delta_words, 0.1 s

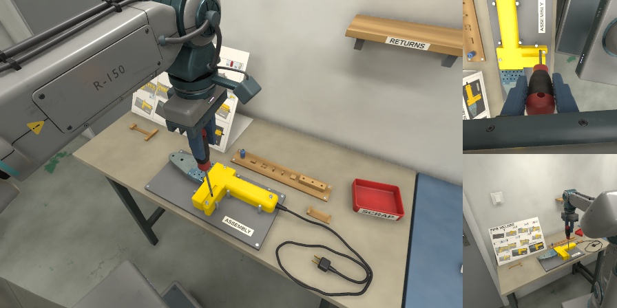R -59 324 317, 0 100 0, -43 0 -90, 31. Camera 567, -2 74 67, 100 3 0

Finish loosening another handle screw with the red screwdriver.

R right 35 up 1 away 3 cw 29 close 9
